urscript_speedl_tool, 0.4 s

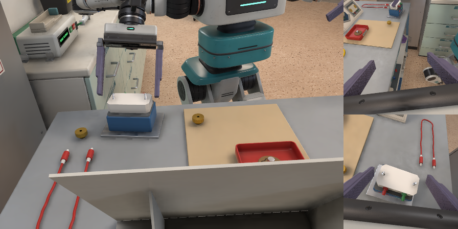R -126 345 642, -7 76 -65, -99 -12 -4, 128. L 466 261 806, -81 56 -18, -28 -9 96, 128. Camera 449, -3 55 84, 100 6 0

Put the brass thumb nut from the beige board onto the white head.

speedl(in_tool([0.079, -0.067, -0.075, 0.17, -0.31, -1.38]), a=5) # right
rq_move(80) # right
speedl(in_tool([0.000, 0.000, 0.000, 0.00, 0.00, 0.00]), a=5) # left
rq_move(0) # left
